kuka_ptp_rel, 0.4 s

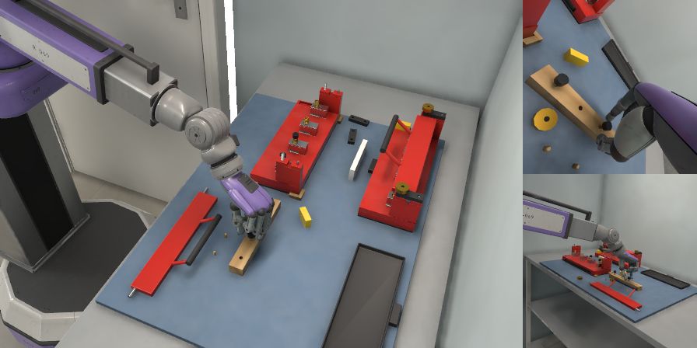R joints 4 78 96 -16 -41 -2, 725 -82 55, 0 -30 -96, 100 2 0, 9, tips 15 27 122, 15 67 122, 6 37 87, -8 31 78, -18 32 71. Torso joints 668. Base. Camera 1029 -627 820, -33 64 -69, 89 46 0

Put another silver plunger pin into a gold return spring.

PTP_REL {A1 0.09, A2 -0.01, A3 -0.3, A4 0.48, A5 0.12, A6 -0.86}
GRIP(5.3)
SET_thumb({thumb_x -0.1, thumb_y 5.1, thumb_z 0.0})
SET_index({index_x -0.8, index_y 0.0, index_z -0.3})
